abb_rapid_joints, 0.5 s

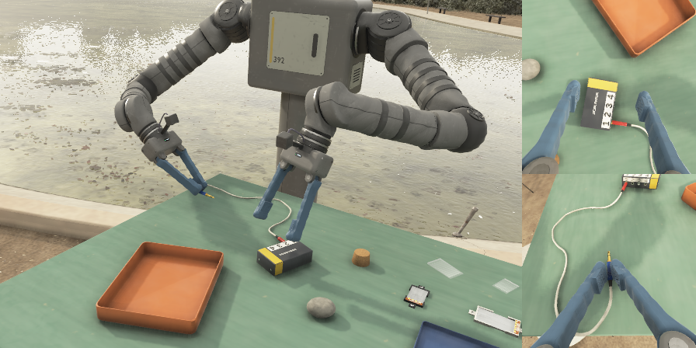R joints 32 43 -46 103 -107 74 -78, 471 -77 50, -1 79 -61, 100 1 0, 6. L joints 52 45 -54 106 -153 95 -4, 599 201 94, 39 -19 -90, -43 -91 0, 88. Camera 1339 522 533, -83 -41 -39, -46 88 6
T_ROB_R: MoveAbsJ [32.2,43.4,-45.5,103.3,-106.6,74.1,-78.0], vmax, fine, tool0;
T_ROB_R: g_MoveTo 6.2;
T_ROB_L: MoveAbsJ [51.7,44.7,-54.4,105.9,-153.1,94.8,-3.8], vmax, fine, tool0;
T_ROB_L: g_MoveTo 88.0;

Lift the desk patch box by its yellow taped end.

T_ROB_R: g_MoveTo 5.2;
T_ROB_L: MoveAbsJ [51.3,44.3,-55.4,104.0,-153.6,92.4,-2.2], vmax, fine, tool0;
T_ROB_L: g_MoveTo 80.9;
